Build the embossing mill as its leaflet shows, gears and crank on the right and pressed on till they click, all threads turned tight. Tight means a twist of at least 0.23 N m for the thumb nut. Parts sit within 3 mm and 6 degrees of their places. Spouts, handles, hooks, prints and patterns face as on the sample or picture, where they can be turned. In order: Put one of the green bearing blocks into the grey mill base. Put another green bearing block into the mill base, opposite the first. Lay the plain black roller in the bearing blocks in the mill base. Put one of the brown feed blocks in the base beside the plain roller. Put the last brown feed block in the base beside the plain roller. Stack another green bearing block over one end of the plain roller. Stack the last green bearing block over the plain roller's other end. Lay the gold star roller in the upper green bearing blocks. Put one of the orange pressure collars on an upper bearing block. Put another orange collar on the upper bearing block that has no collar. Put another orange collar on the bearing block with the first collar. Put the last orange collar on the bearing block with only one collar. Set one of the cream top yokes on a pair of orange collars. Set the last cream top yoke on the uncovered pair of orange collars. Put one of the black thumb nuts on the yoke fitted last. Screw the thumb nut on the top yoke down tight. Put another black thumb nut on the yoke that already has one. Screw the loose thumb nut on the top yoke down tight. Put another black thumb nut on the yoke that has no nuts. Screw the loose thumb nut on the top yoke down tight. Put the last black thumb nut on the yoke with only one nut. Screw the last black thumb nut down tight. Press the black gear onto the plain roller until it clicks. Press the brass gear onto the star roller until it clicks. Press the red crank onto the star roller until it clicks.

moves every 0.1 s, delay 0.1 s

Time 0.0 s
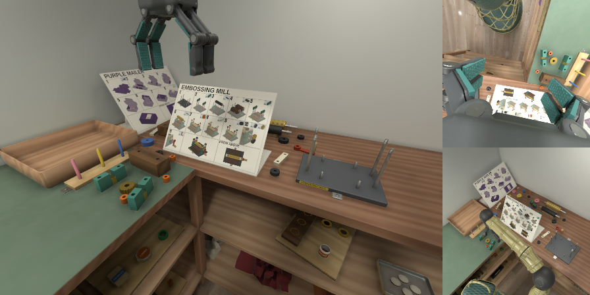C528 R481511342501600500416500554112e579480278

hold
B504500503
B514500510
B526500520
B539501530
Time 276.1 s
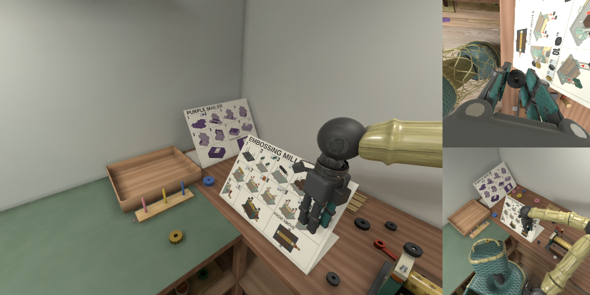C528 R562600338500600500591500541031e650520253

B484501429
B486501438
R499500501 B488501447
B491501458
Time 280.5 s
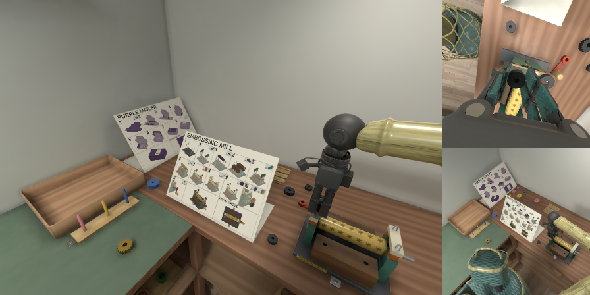C528 R573603354501600500555499583031e652531265

R500505500
R501505499
R500505500
R499505500
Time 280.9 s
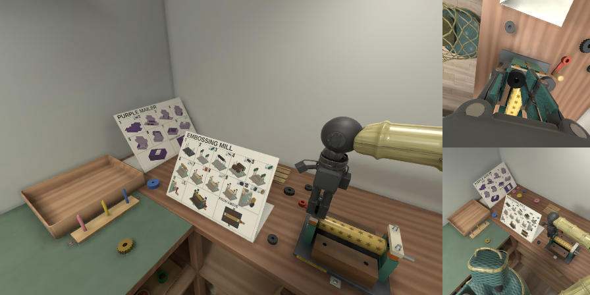C528 R573605354500600500555500583031e652532265

R499505500e501505502
R500507500e502507502
R500500500500500500500
hold
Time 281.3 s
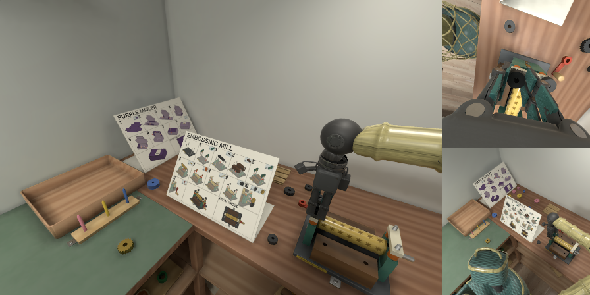C528 R573607354500600500555500583031e652533266

hold
hold
hold
hold
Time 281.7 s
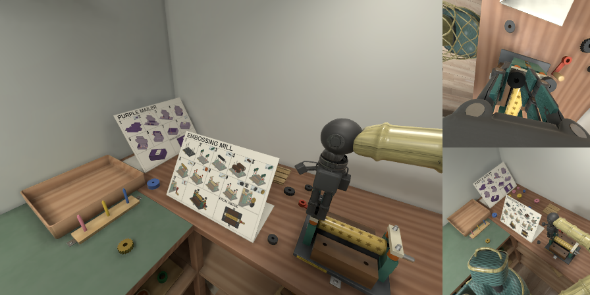C528 R573606354501600500555500583031e652533265

hold
R499501500
hold
R499503500
hold
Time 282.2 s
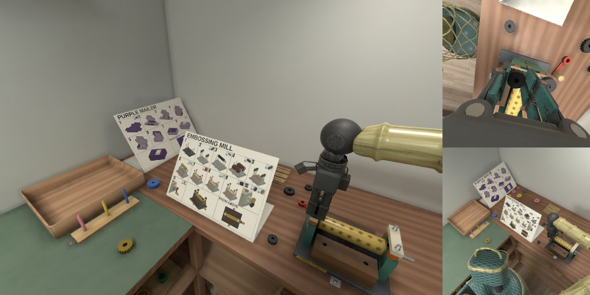C528 R573606354501600500555499583031e652533266

hold
R500500500
R500501500
R500502500
R499502500
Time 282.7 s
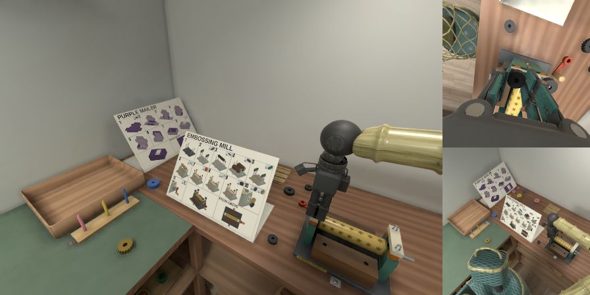C528 R573607354501600500555500583031e652533266

R499502500
R499502500
R499503500
hold
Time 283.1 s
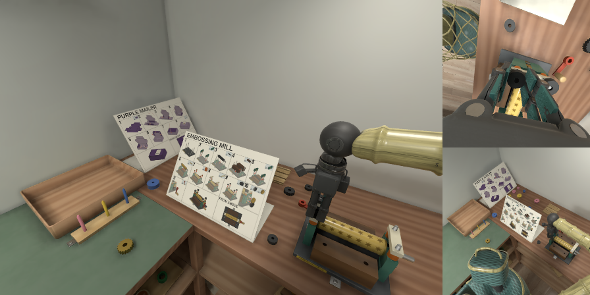C528 R573608354501600500555500583031e652533266

hold
R499502500
hold
R500502500
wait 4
R499503501
R500502501
R501502500
hold
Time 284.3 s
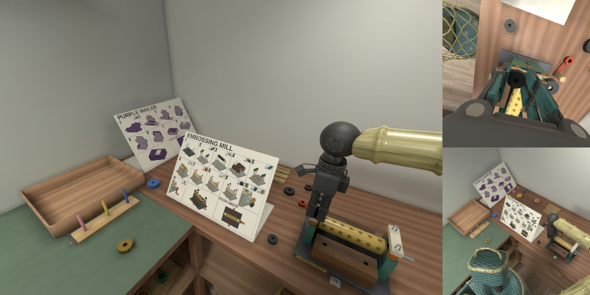C528 R573608354500600500555500583031e652533266

R500502500
R500503499
hold
R499502499
hold
R498502499
R498502500
R498502501
hold
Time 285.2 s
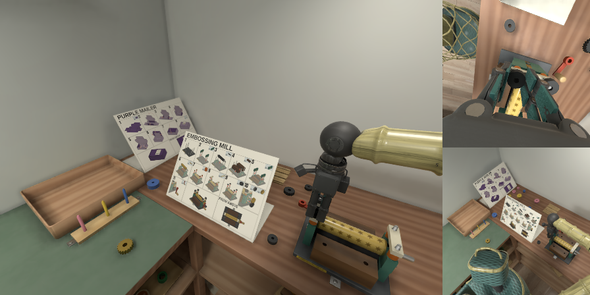C528 R573608354500600500555500583031e652533266

hold
R499502502
hold
R500502502
hold
R501503502
R502502502
R502502501
hold
R502503500
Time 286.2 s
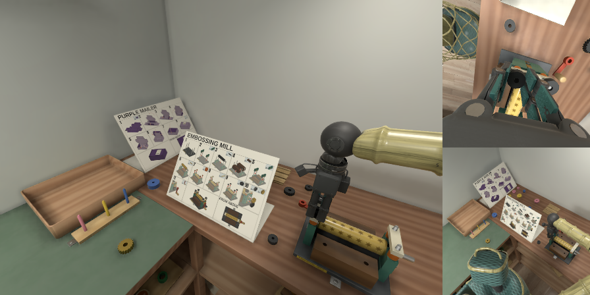C528 R574608354500600500555500583031e653534266

R502503499
R502502499
R501502498
R501502497
R500503497
R500503498
R499502499
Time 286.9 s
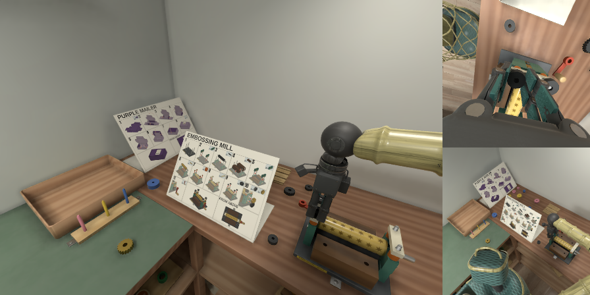C528 R573608354500600500555500583031e653533265

R499502500
R499502501
R499502502
R500502503
R500503502500499500500
hold
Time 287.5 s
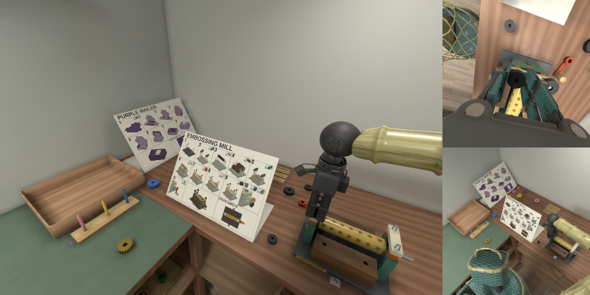C528 R573608354500600500555500583031e652533266

R500502501
hold
R500502500
R500502501
R499501502
R498499502
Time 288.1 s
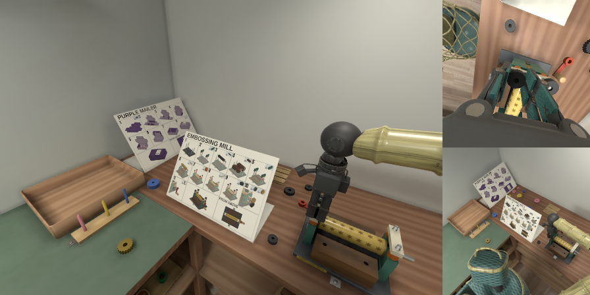C528 R573608354500600500555500584031e653534266

hold
R498500503
R498501504
R498502504
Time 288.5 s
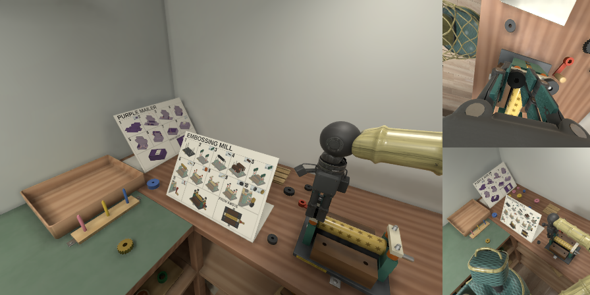C528 R573608355500600499554500584031e652533267

R498503503
R499503502
R500503501
R500503499
R501503498
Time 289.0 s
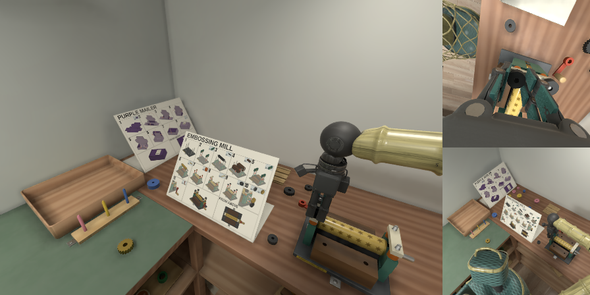C528 R573608354500600500555500584031e653533266

R501502497
hold
R501502498
R501503499
hold
